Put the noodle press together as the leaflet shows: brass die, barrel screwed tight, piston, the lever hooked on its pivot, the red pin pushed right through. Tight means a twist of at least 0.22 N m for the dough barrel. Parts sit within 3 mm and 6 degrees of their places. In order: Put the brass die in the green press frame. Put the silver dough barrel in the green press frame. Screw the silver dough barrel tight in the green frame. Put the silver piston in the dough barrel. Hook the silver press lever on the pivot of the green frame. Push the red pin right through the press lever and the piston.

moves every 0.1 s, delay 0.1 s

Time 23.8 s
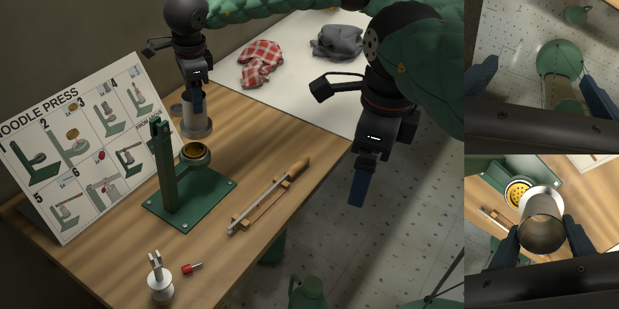C543 R475646443501600500469501595055e576607516 L545615360500600500543500590110e578548238

R500509488500499500500
R501506497
hold
hold
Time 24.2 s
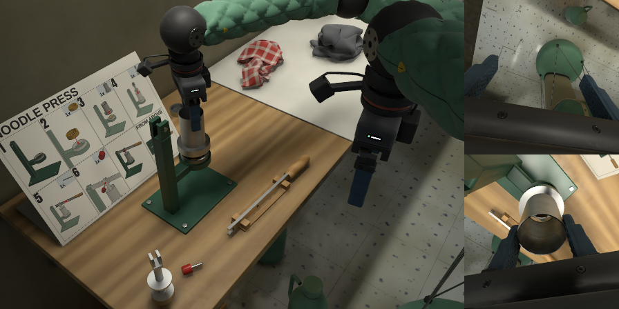C543 R474650438501600500467501594055e575608514 L545615360500600500543500590110e578547239

R502497500
hold
hold
R502499501
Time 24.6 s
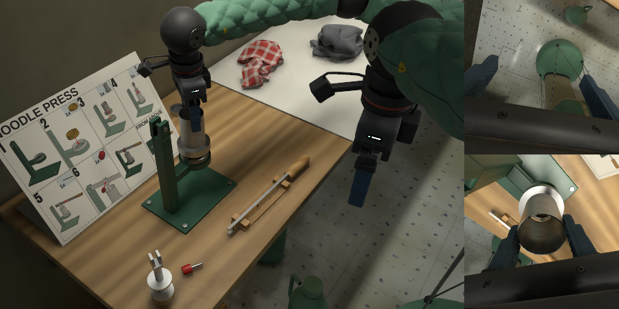C543 R474650438501600500467501594055e574608514 L545615360500600500543500590110e578548238

R502500501
R502502500501500501500
R502502500
R502502500
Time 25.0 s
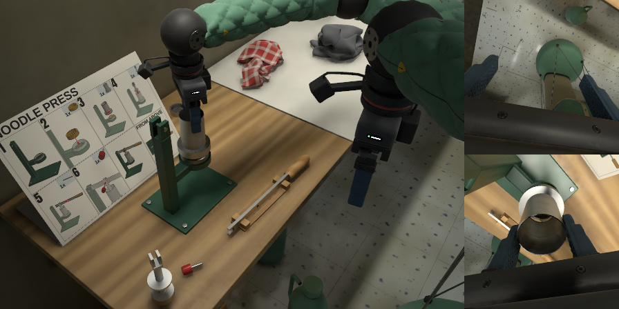C543 R474652438500600501467499594055e574609514 L545615360500600500543500590110e578548238

R501502500
R501502500
R502502500
R502502501
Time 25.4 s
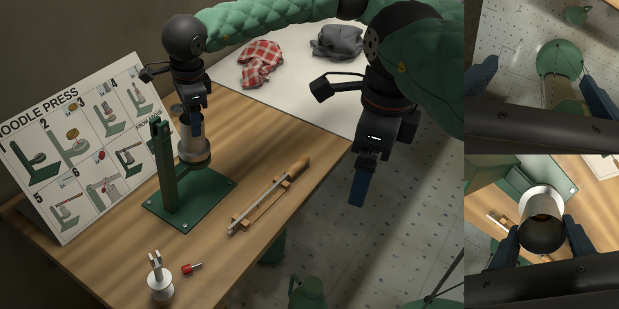C543 R474654438500600501467499594055e574610515 L545615360500600500543500590110e578548238

R502502500
R502497500
hold
hold
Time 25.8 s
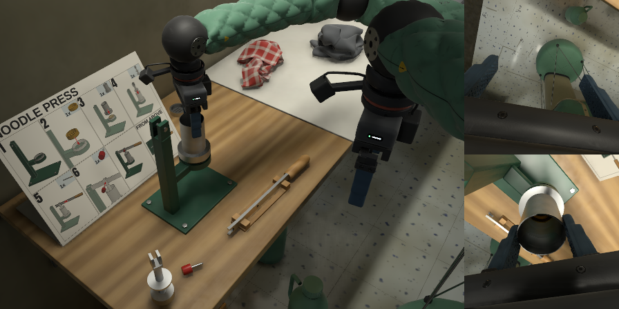C543 R474654438500600501467499594055e574610515 L545615360500600500543500590110e578548238

hold
hold
hold
R502497500500516500505
R501497500500534500500
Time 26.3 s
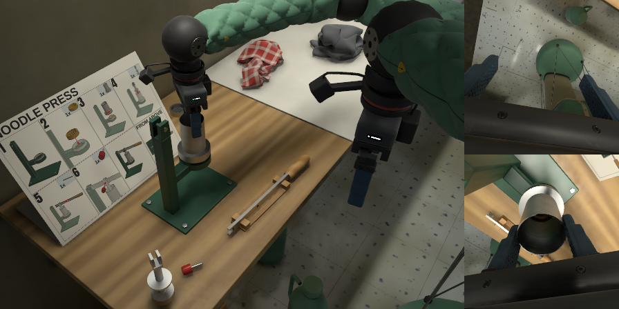C543 R474654438500600501482499598055e574610515 L545615360500600500543500590110e578548238

R501498500500547500500
R501498500500553500500
R501498500500555500500
R501498500500555500500
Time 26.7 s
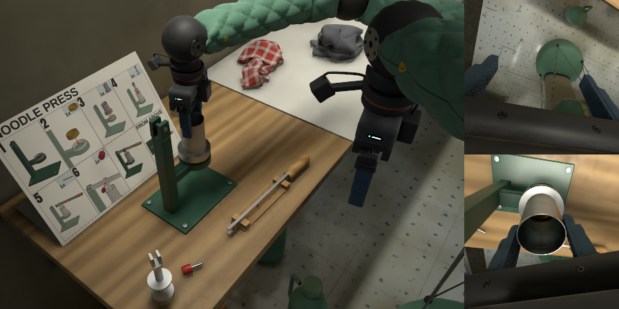C543 R474654438500600500557499582055e574609514 L545615360500600500543500590110e578548238

R500498500500555500500
R500498501500555500500
R500498501500556500500
R500498501500555500500
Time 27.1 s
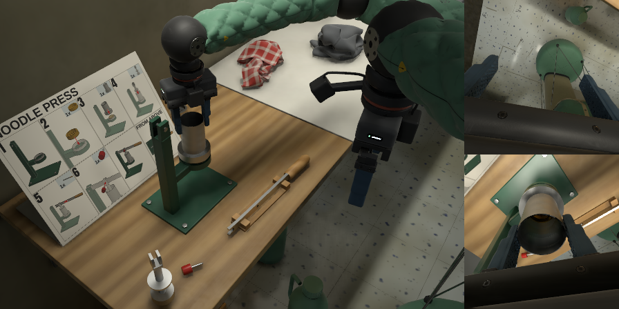C543 R474654437501600500597499524055e574609514 L545615360500600500543500590110e578548238

R500498501500555500500
R500498501500555500500
R500498502500556500500
R500498502500556500500e498496495
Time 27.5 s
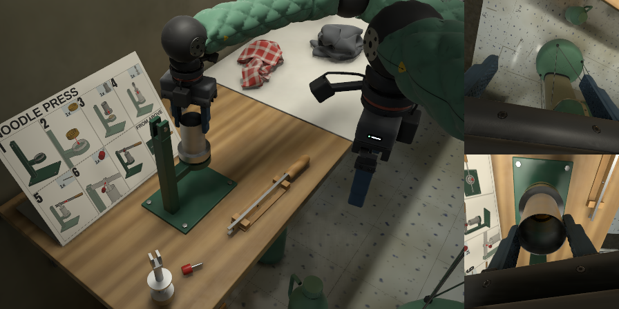C543 R474654437500600500584500446055e575608514 L545615360500600500543500590110e578548239

R501498502500555500500
R501498502500556500500
R501498502500555500500
R501498502500555500500
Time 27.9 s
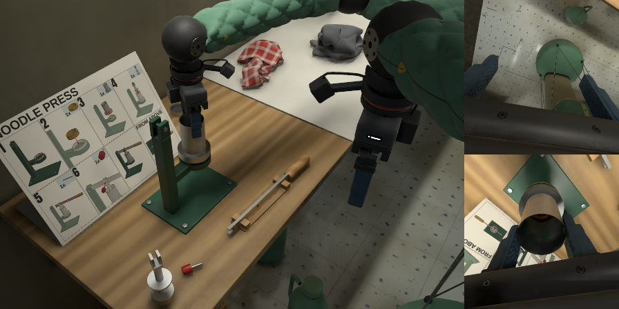C543 R474654438500600500516500401055e575605515 L545615360500600500543500590110e578548239

R501498502500554500500
R502498502500556500500
R502498502500556500500
R502498502500556500500
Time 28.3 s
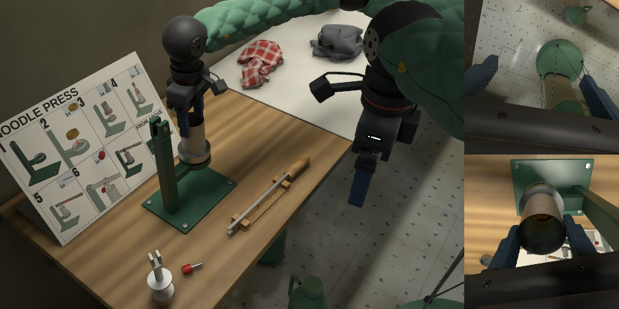C543 R474654438500600500440500420055e576603515 L545615360500600500543500590110e578548239

R502498502500556500500
R502498501500556500500
R502498501500556500500
R502498501500552500500
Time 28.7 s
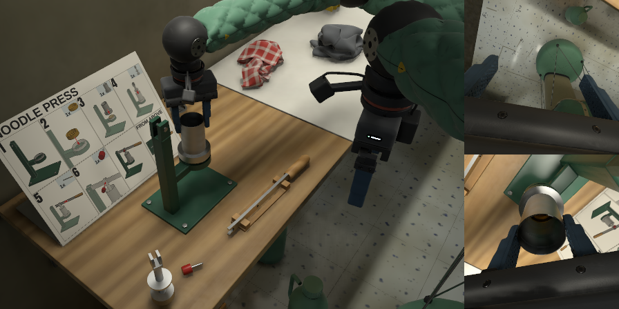C543 R474654438500600500401500490055e576600515 L545615360500600500543500590110e578548239

R502499501500545500514
R502499501500528500512
R502498501500511500500
hold
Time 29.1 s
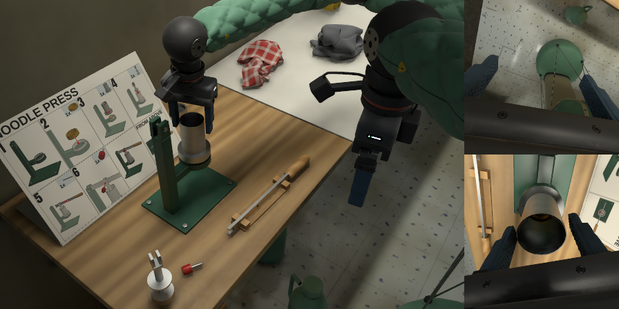C543 R474655438500600500406500533067e576599514 L545615360500600500543500590110e578548239

R502499500500498500500
R502499500500484500500
R501498500500468500500
R501498501500454500500
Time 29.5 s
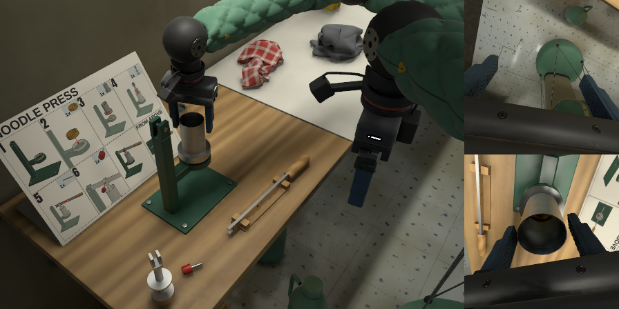C543 R474654438500600500401500511067e576600514 L545615360500600500543500590110e578548239

R502499500500447500500
R502499500500445500500
R501499500500445500500
R501498501500444500500
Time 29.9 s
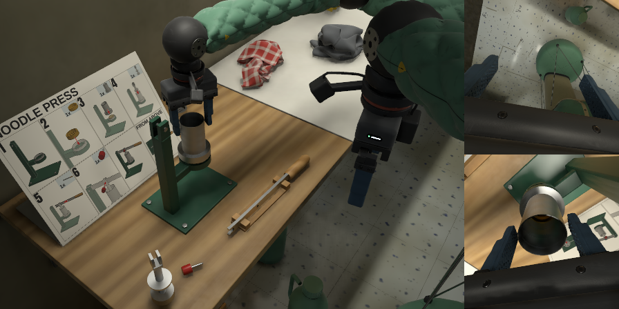C543 R474655438500600500424500435067e575603514 L545615360500600500543500590110e578548239

R502498501500445500500e496506495
R502498500500445500500
R501498500499444500500
R501498500499443500500
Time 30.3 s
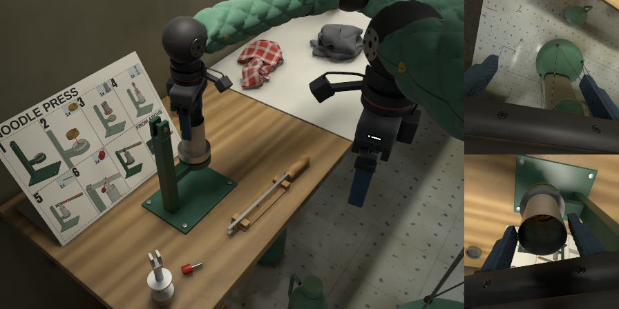C543 R474654438500600500495500400067e575604515 L545615360500600500543500590110e578548239

R501499501500443501500
R502499501500443501500
R502498501500445500500
R502498500500444500500
